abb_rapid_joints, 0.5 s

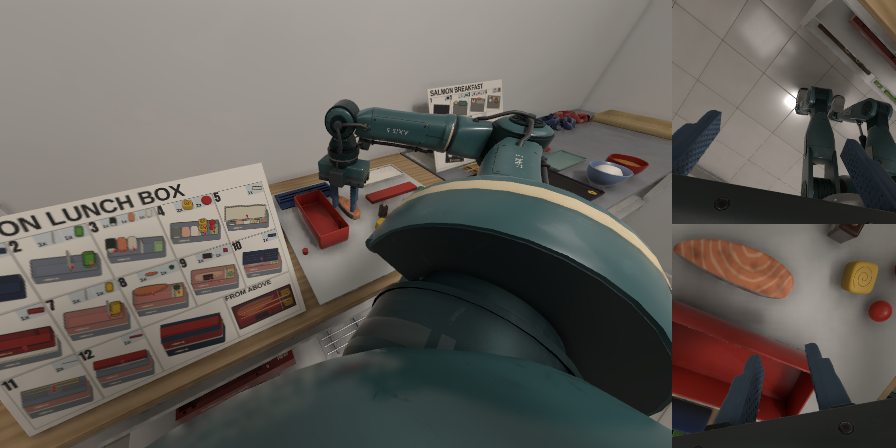R joints 76 91 -73 112 -88 95 99, 343 -454 93, -4 -1 -100, -98 -21 4, 39. L joints 121 85 -87 132 -64 112 -128, 273 330 223, 0 0 -100, 0 -100 0, 110. Torso joints 360. Base. Head -53 42. Camera 80 -67 444, 45 -59 -67, -80 -60 0
T_ROB_R: MoveAbsJ [75.7,91.2,-72.9,111.9,-88.3,94.8,99.0], vmax, fine, tool0;
T_ROB_R: g_MoveTo 38.9;
T_ROB_L: MoveAbsJ [120.7,85.0,-87.2,131.9,-64.3,112.3,-127.9], vmax, fine, tool0;
T_ROB_L: g_MoveTo 110.0;
Set_torso [359.5];
Set_base [0.0,0.0,0.0];
Set_head [-53.1,42.0];

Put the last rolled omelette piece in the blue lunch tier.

T_ROB_R: MoveAbsJ [76.4,110.6,-82.7,116.2,-88.1,83.0,107.2], vmax, fine, tool0;
T_ROB_L: MoveAbsJ [120.6,85.0,-87.3,131.9,-64.5,112.1,-127.9], vmax, fine, tool0;
Set_torso [360.4];
